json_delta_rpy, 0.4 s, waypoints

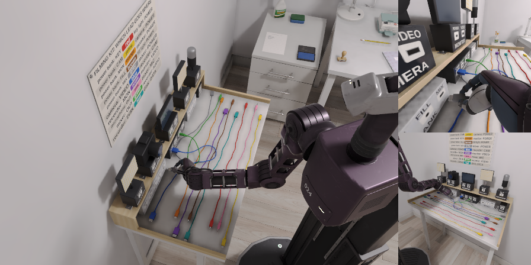R 366 -468 831, 52 -39 -76, -63 -77 -4, 1, tips 11 33 103, 17 54 107, 6 38 53, -8 34 48, -17 32 45. Base. Camera 555 289 2048, -22 -58 -78, -93 36 0

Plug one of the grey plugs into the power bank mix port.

{"arm": {"position": {"x": 1.2, "y": -0.3, "z": -1.1}, "rotation": {"roll": 0.1, "pitch": 0.0, "yaw": 0.2}, "grip": 0.00, "thumb": {"thumb_x": 5.1, "thumb_y": 21.1, "thumb_z": -9.4}, "index": {"index_x": -0.1, "index_y": -20.3, "index_z": -7.3}, "middle": {"middle_x": 0.0, "middle_y": -0.5, "middle_z": 0.3}, "ring": {"ring_x": -0.2, "ring_y": -0.7, "ring_z": 0.3}, "little": {"little_x": 0.4, "little_y": -0.1, "little_z": 0.1}}, "base": {"forward": 0.1, "left": 0.2, "turn_left": 0.0}}
